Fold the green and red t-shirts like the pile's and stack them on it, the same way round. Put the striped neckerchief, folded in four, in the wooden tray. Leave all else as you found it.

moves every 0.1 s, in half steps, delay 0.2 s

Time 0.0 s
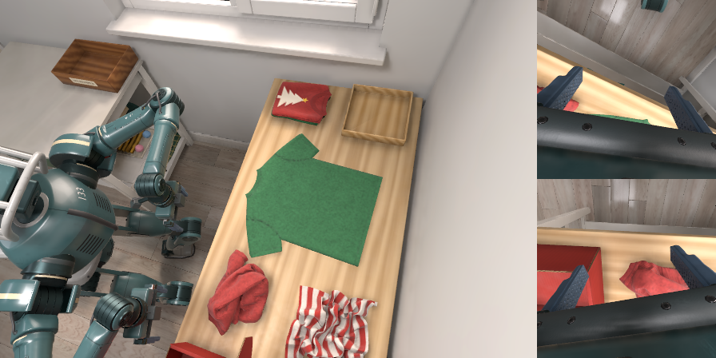C564 R389721254500600501503499600110e351678191 L393728330499600499503501600110e391682406

hold
B501501499
B503505497
B507510495
B511515492
B514519489
B517523487
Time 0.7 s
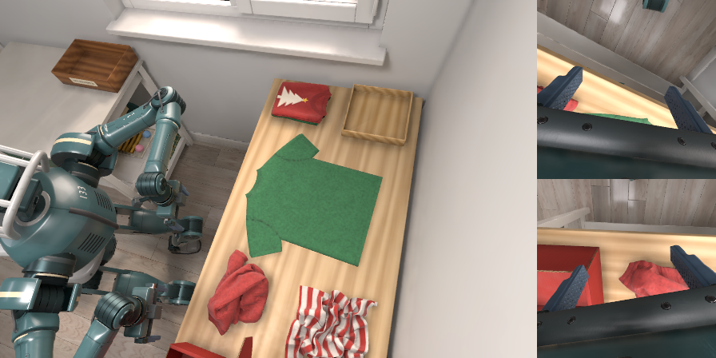C564 R389721256500600501504499600110e351678193 L395728331499600499504501600110e393682407

B520527485
B522530483
B524533482
B526535480
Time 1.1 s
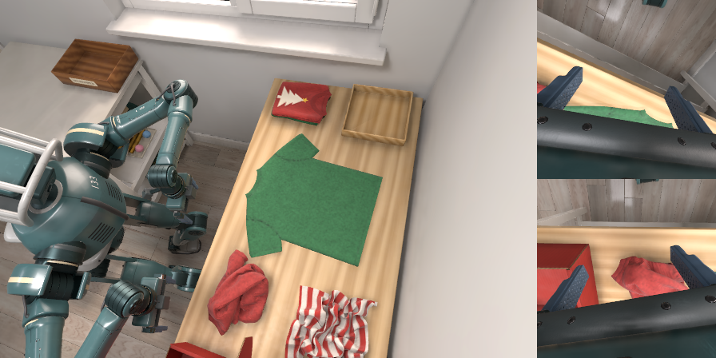C564 R395721262500600501507499600110e354678200 L403728337499600499507501600110e404682413

B527536479
B528537479
B528537479
B528537479
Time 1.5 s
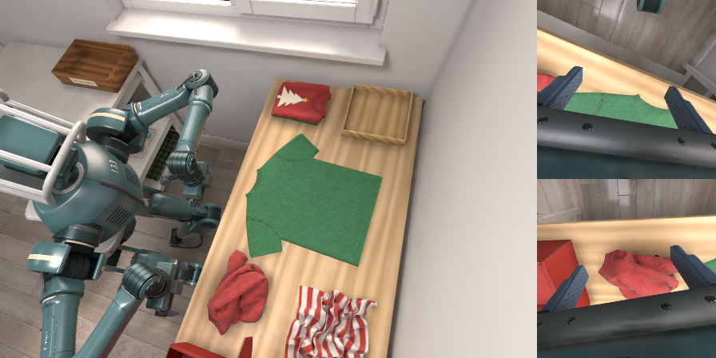C564 R403721271500600501513499599110e358678212 L415728346499600499513501599110e420682421

B527536480
B525535481
B524532482
B522529483
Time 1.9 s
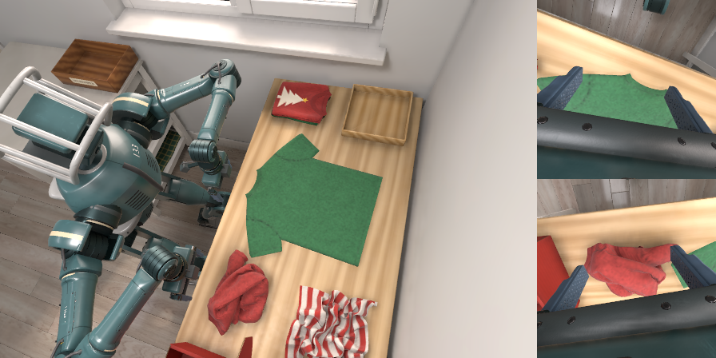C564 R412721281500600501519499598110e364678224 L429728355499600499519501598110e439682429

B519526485
B516522487
B513518490
B510514492
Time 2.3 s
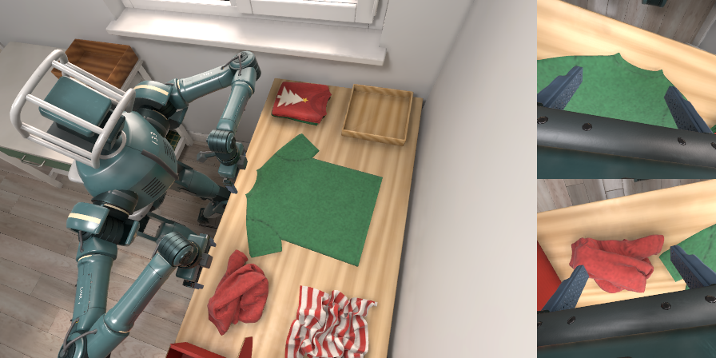C564 R420721288500600501524499597110e369678234 L441728361499600499524501597110e455682435

B507509495
hold
B501501500
B500501499
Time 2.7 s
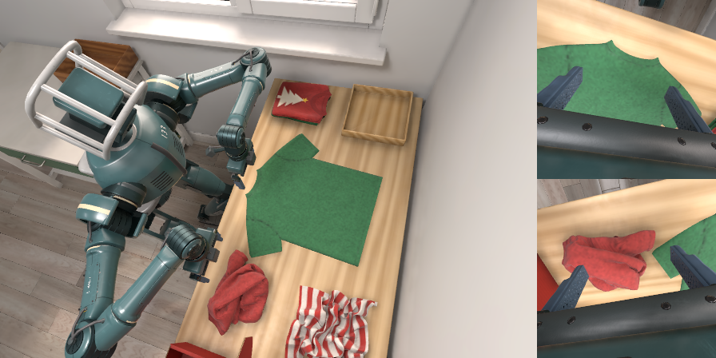C564 R424721291500600501527499596110e372678239 L447728364499600499527501596110e462682437

B501502499
B502503499
B502503498
B503504497
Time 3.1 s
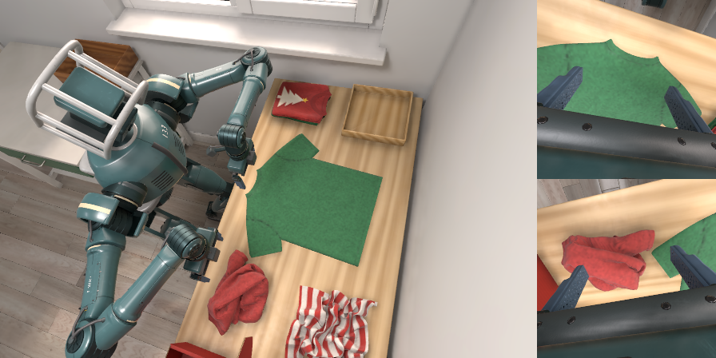C564 R424721291500600501527499596110e372678239 L447728364499600499527501596110e463682438

B503505497
B504506497
B504506497
B505506497
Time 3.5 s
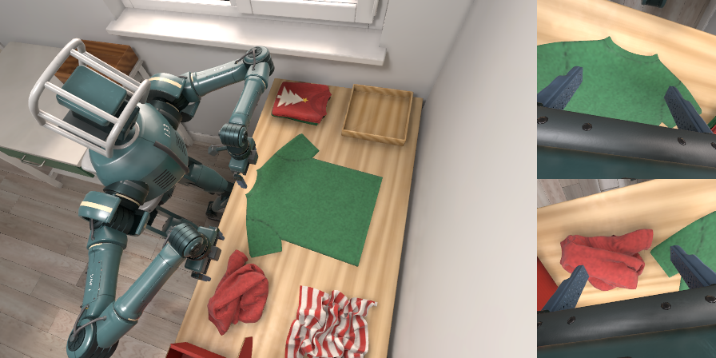C564 R425721292500600501527499596110e373678240 L449728364499600500527501596110e465682438

B505507496
B506508496
B506508496
B506508495
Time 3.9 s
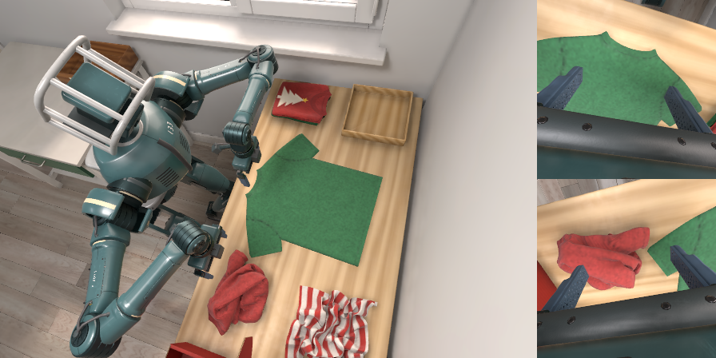C564 R427721294500600501528499596110e374678242 L451728366499600500528501596110e468682439

B506508495
B506508495
B506509495
B506509495
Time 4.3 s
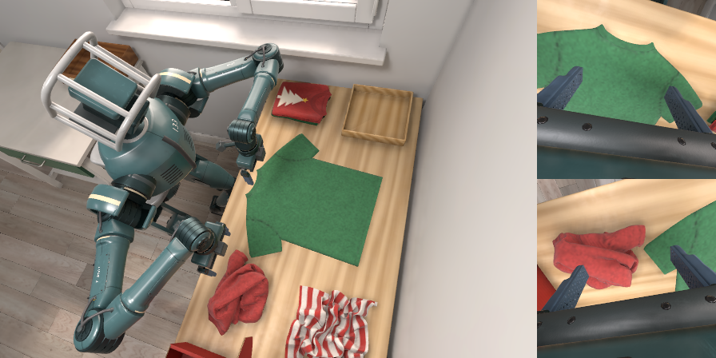C564 R430721295500600501530499595110e376678245 L455728367499600500530501595110e473682440

B506509495
B507509495
B507509495
B506508495
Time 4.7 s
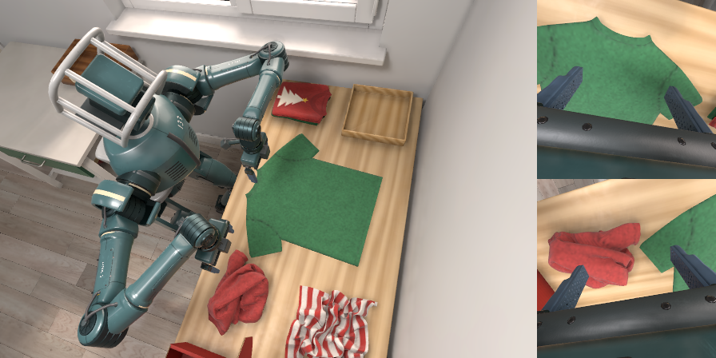C564 R432721297500600501531499595110e378678247 L458728369499600500531501595110e477682442

B506508496
B506508496
B505508496
B505507496
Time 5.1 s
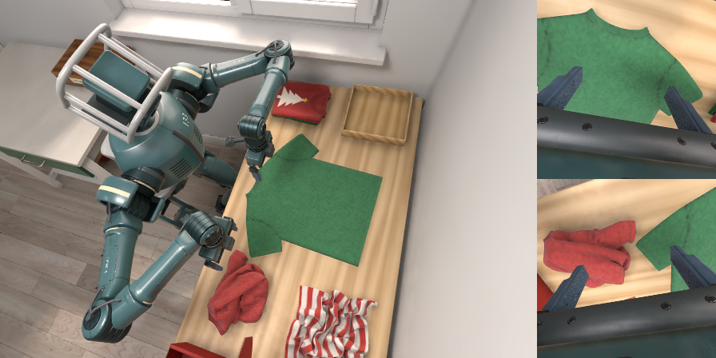C564 R435721299500600501532499595110e379678250 L462728370499600500532501595110e482682443

B505506496
B504506496
B504506497
B503505498
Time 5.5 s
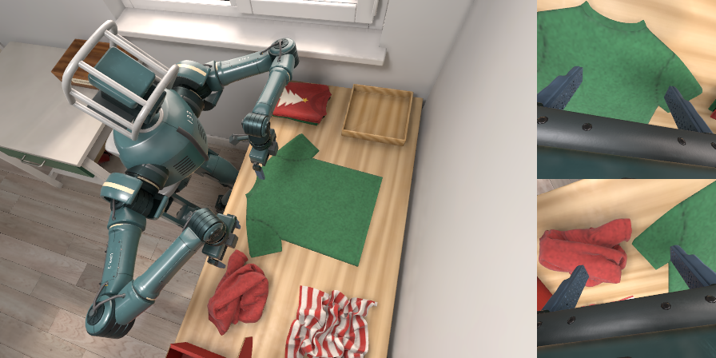C564 R437721301500600501534499594110e381678252 L465728371499600500534501594110e486682444

B503504498
B502503498
B502503498
hold
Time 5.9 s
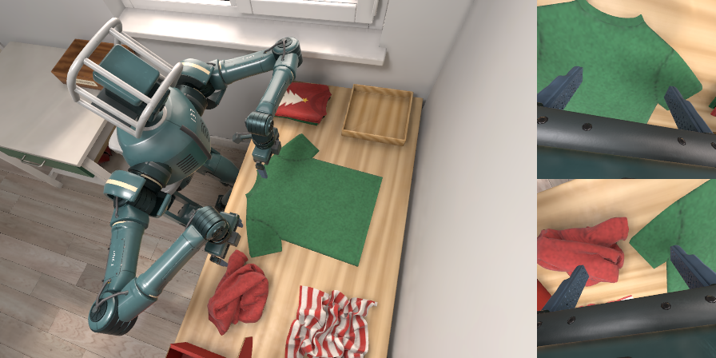C564 R438721302500600501534499594110e382678253 L467728372499600500534501594110e488682444

hold
hold
hold
hold
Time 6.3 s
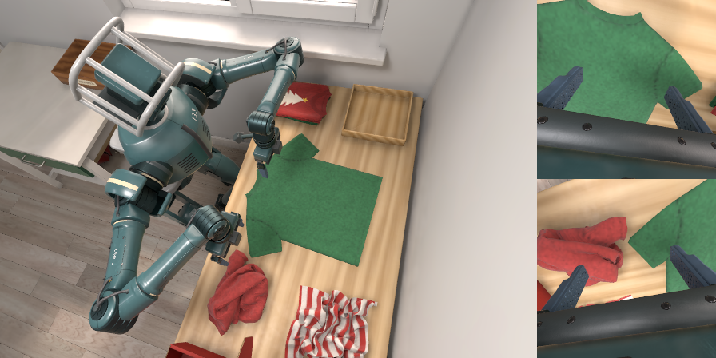C564 R439721302500600501535499594110e382678254 L467728372499600500535501594110e489682445

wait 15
R515500496500500497500 L501500496498502499500
R530502492498500496492 L501500488498506496492
R550504488497500493500 L502502480497508493500
R563504483497502491486 L502502472494510491488
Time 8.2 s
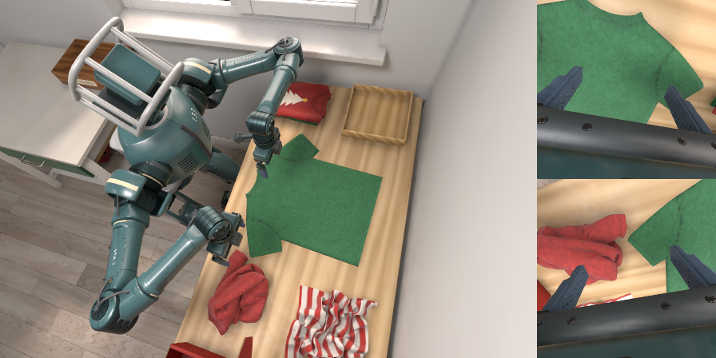C564 R441721301501600501535499594110e383678254 L467728372500600499536501593110e489682444

R574506481495502489500 L501502467492512490500
R580508483496500488493 L499504463494514488494
R582512484495500487500e542498513 L500506458494514488500
R582514484495502487494e541494514 L498506454494514488494
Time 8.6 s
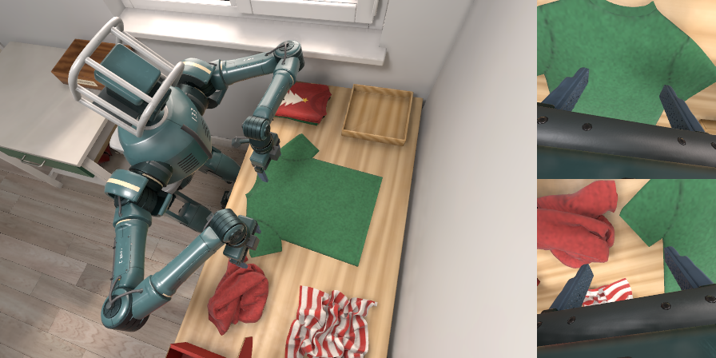C564 R455722298508600498535499594092e389678255 L467729365506600495543502590091e489682440

R580516487495502487500 L495508455492514490500
R578516489495500487494 L496508453492514490493
R578518489495500487500 L494510452492514487500
R576520489495502487493 L493510451492514487494
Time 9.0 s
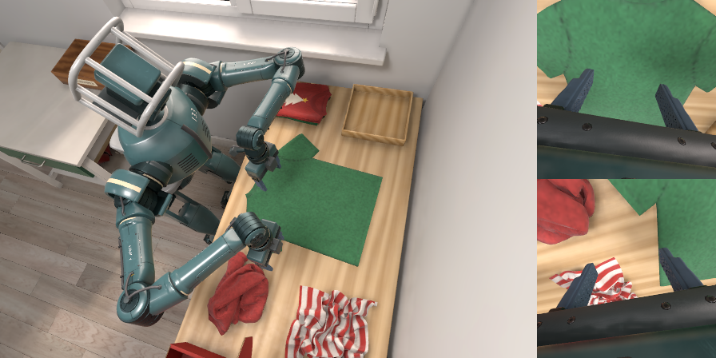C564 R472725294517598494536499593079e399678258 L467730356513598489552503585079e489681432

R575522491495502487500 L489512449492514490500
R573522493495502487494 L489512449492514490493
R572522494495500487500 L488514448494516488500
R569522495495500487493 L486514446492514487494
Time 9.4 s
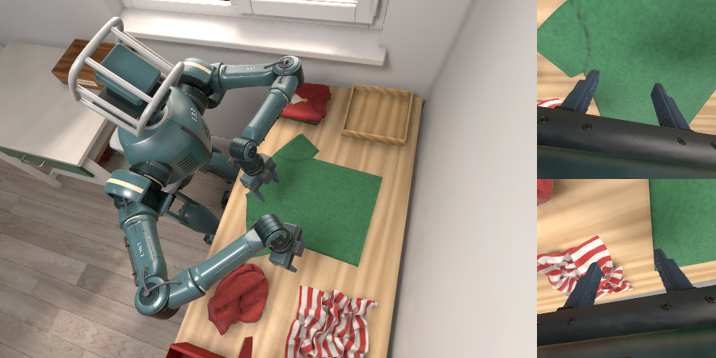C564 R488730292525596490537500593066e408680262 L465733345520596482561502579066e488682424

R568522496496500488500 L484514445492514490500
R568524496496502488494 L484516445491514492495
R567526498496500488500e538510526 L484520443493514493500
R565532501497500491493 L482524439493514493494
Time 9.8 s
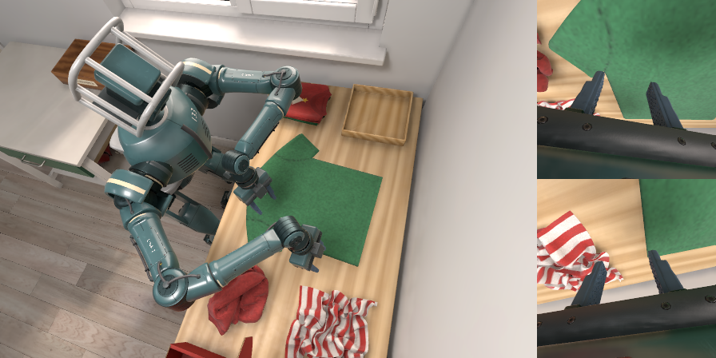C564 R503734291534593487537499593053e416683266 L461736334526593474569501572053e486683414

R563534505497500491500 L480528435492514494500
R561538506497500491493 L478536434493514495494
R560540508496500492500 L478540431493514495500
R559542510497500493495 L479540429492514494496
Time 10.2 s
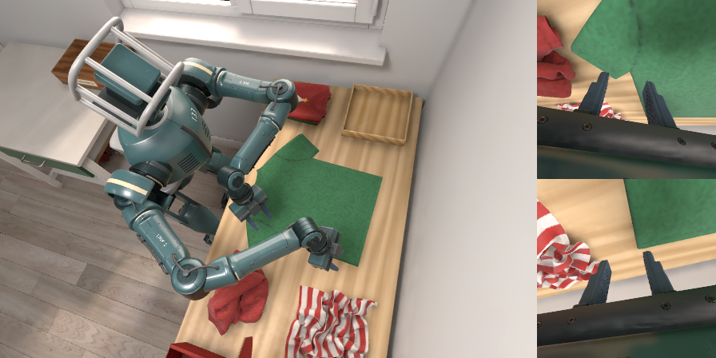C564 R517741291540590485538499593040e425686272 L457741320527590467576501565042e483686404

R551540511497500493500 L479536436493512495500
R542534510497500493500 L482532446495510497500
R531524507499500494500 L485524458495508497500
R521516505 L492516473497506498500
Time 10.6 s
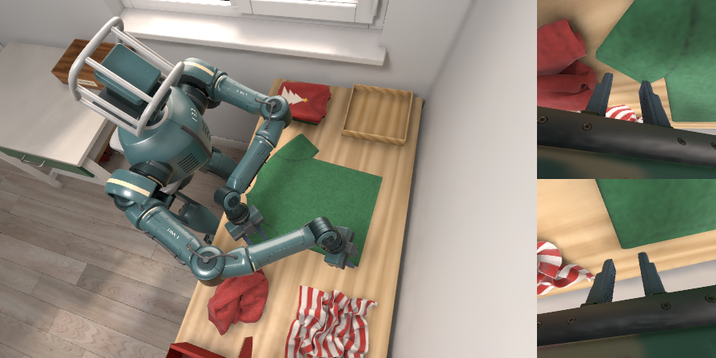C564 R529750293544588483538499593032e433691281 L452749306526588460582501557037e477691394

R510508502500500497500 L495508487
hold
L500500500498500499500
hold
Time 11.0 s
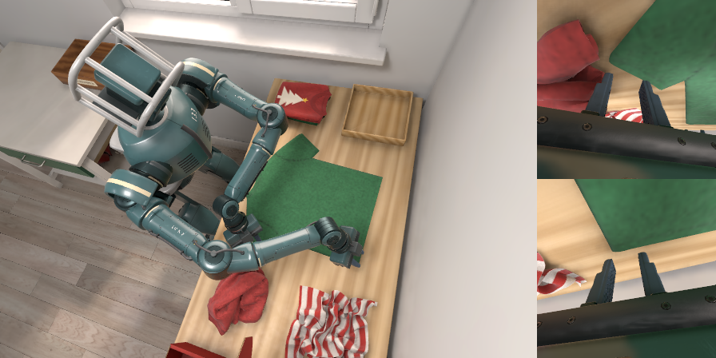C564 R533753294546587482538499593032e436694285 L451753301526587458584501554037e474693389

hold
R500500500 L500500500
R500508503 L499508502
R499516504 L499516504
R499522504 L499520504
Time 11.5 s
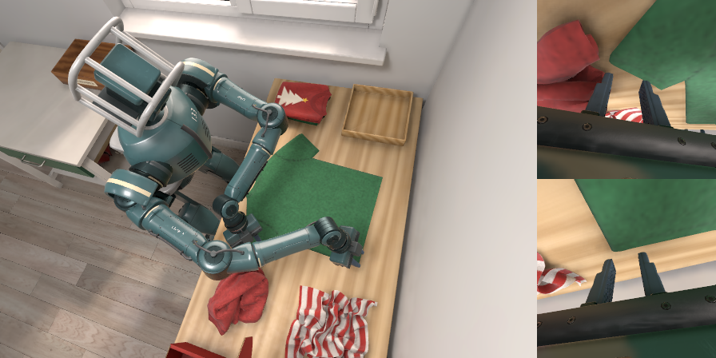C564 R533753294547587482538499593032e436694285 L451753301527586457584501554037e474693389

R501522506 L499520504
R500516503 L499516502
R500510503 L499510502
R500506500 L500506500
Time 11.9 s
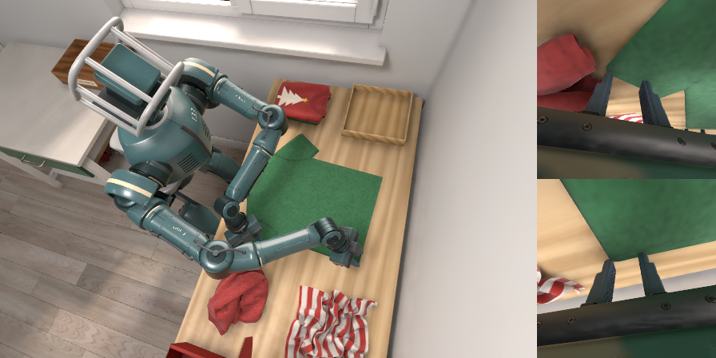C564 R533757295546587482538499593032e436696286 L450757302527586457584501554037e474695390

R500506500500500500497 L500506500
R500506500 L500506500
R500508500 L500506500500500500497
R500510500 L500506500
